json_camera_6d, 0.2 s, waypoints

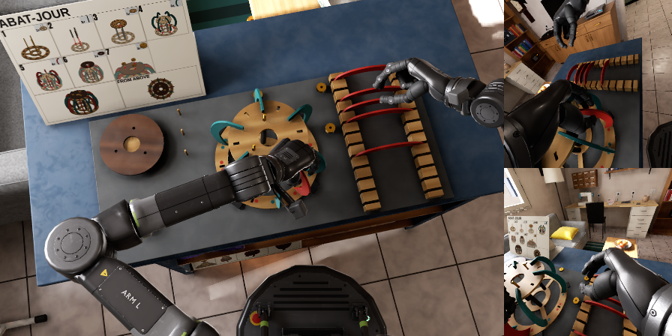R 276 -161 1006, -68 29 68, -24 -96 16, 15, tips 15 31 124, 23 62 125, 7 62 125, -10 40 66, -22 39 60. L 110 14 1034, 20 32 92, -66 74 -12, 18, tips 15 -30 124, 24 -63 125, 7 -63 125, -10 -41 61, -22 -40 55. Base. Camera 1165, -1 -27 -96
{"right": {"position": [0.276, -0.161, 1.006], "rotation": [-0.694, 0.053, -0.718, -0.241, -0.957, 0.162], "gripper": 0.015, "thumb": [0.015, 0.031, 0.124], "index": [0.023, 0.062, 0.125], "middle": [0.007, 0.062, 0.125], "ring": [-0.010, 0.040, 0.066], "little": [-0.022, 0.039, 0.060]}, "left": {"position": [0.110, 0.014, 1.034], "rotation": [0.723, 0.587, -0.364, -0.660, 0.742, -0.116], "gripper": 0.018, "thumb": [0.015, -0.030, 0.124], "index": [0.024, -0.063, 0.125], "middle": [0.007, -0.063, 0.125], "ring": [-0.010, -0.041, 0.061], "little": [-0.022, -0.040, 0.055]}, "base": [0.000, 0.000, 0.000]}

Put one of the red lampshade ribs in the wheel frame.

{"right": {"position": [0.287, -0.146, 1.019], "rotation": [-0.806, 0.106, -0.582, -0.241, -0.957, 0.159], "gripper": 0.013, "thumb": [0.015, 0.033, 0.124], "index": [0.023, 0.061, 0.125], "middle": [0.007, 0.062, 0.125], "ring": [-0.010, 0.040, 0.066], "little": [-0.021, 0.039, 0.060]}, "left": {"position": [0.105, 0.000, 1.008], "rotation": [0.724, 0.587, -0.363, -0.660, 0.743, -0.115], "gripper": 0.019, "thumb": [0.015, -0.030, 0.124], "index": [0.023, -0.064, 0.125], "middle": [0.007, -0.063, 0.125], "ring": [-0.010, -0.041, 0.065], "little": [-0.021, -0.038, 0.057]}, "base": [0.000, 0.000, 0.000]}
